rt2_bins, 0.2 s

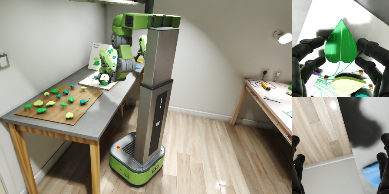R 410 -430 135, 0 1 -100, 97 24 0, 126, tips 18 -74 147, 18 74 147, -18 74 147, -18 -74 147. L 395 83 45, 0 0 -100, 59 81 0, 52, tips 19 34 146, 18 -34 147, -18 -34 146, -18 34 146. Base. Camera -816 1071 714, 53 -72 -45, -77 -63 10

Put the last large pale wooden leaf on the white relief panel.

0 128 128 128 128 128 128 0 128 128 128 128 128 128 128 128 128 128 128 128 131 130 136 128 128 128 138 128 129 128 128 127 128 128 126 128 128 130 128 128 128 128
